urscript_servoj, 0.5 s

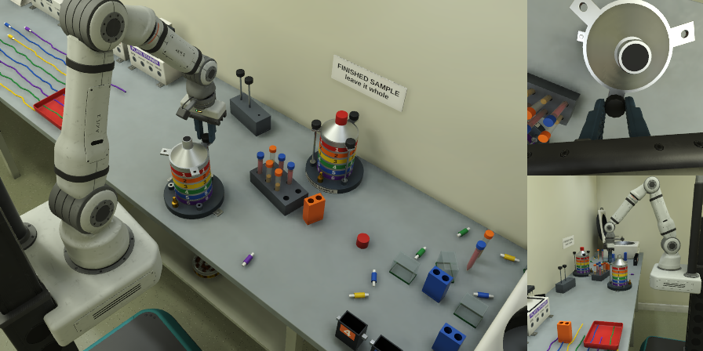R joints -13 15 125 0 39 168, 457 92 193, 0 0 -100, -42 91 0, 25. Torso joints 531. Base. Camera -170 -842 1203, 46 51 -72, 75 -67 0
servoj([-0.2258, 0.2653, 2.1845, 0.0038, 0.6864, 2.9301])
rq_move(197)
set_torso([0.531])
set_base([0.000, 0.000, 0.0000])

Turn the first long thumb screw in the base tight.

servoj([-0.2259, 0.2666, 2.1841, 0.0036, 0.6857, 2.8965])
rq_move(162)
set_base([0.000, 0.000, 0.0001])
